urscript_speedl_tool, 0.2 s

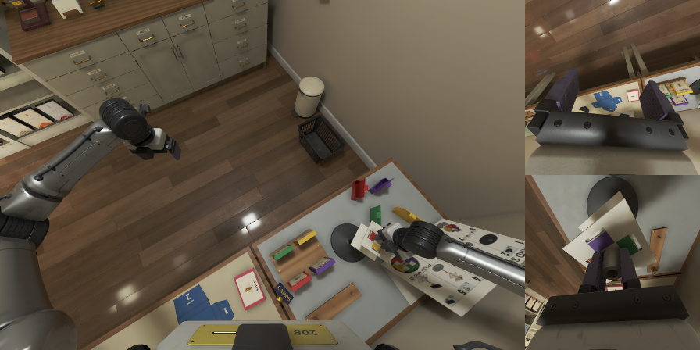R 428 702 16, 0 100 0, 50 0 -86, 24. L -326 541 278, 0 100 0, 100 0 0, 94. Base. Camera 984, 0 94 35, 100 0 0

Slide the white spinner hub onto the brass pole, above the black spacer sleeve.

speedl(in_tool([-0.005, 0.002, 0.209, 0.00, 0.00, 0.00]), a=5) # right
rq_move(254) # right
speedl(in_tool([0.000, 0.000, 0.000, 0.00, 0.00, 0.00]), a=5) # left
rq_move(0) # left
set_base([0.000, 0.000, 0.00])
